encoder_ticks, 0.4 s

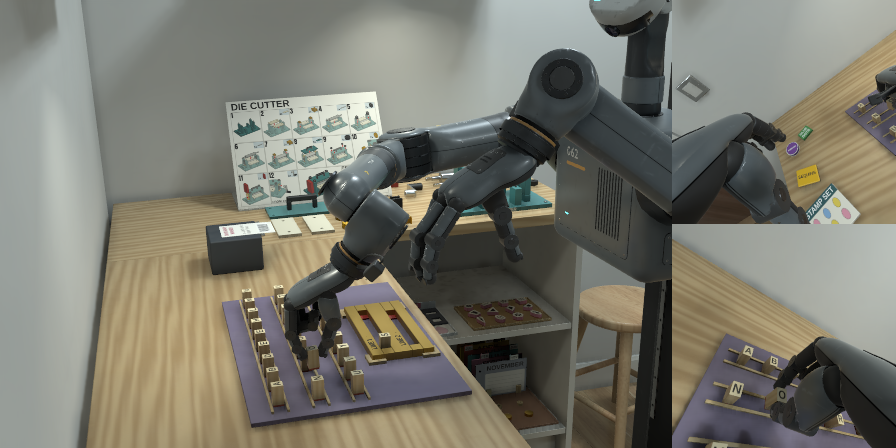R joints 82 23 -66 70 -134 87 -99, 634 61 886, 1 1 -100, 94 -35 0, 4, tips 16 32 123, 25 61 125, 6 44 67, -13 41 60. L joints 26 80 10 125 78 -96 40, 505 337 1110, 0 0 -100, -100 0 0, 96, tips 17 13 122, 29 -106 123, 6 -107 125, -18 -107 121. Torso joints 565. Camera 875 1169 1449, -24 -92 -31, -96 26 -4
2982,2314,1296,2843,523,3041,927,4,16,32,123,25,61,125,6,44,67,-13,41,60,2346,2962,2162,3471,2941,960,2500,96,17,13,122,29,-106,123,6,-107,125,-18,-107,121,565

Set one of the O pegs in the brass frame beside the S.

2950,2443,1313,3100,543,3139,1019,0,17,37,122,25,56,124,6,44,67,-13,41,60,2343,2961,2163,3472,2940,961,2499,96,17,13,122,29,-106,123,6,-107,125,-18,-107,121,566
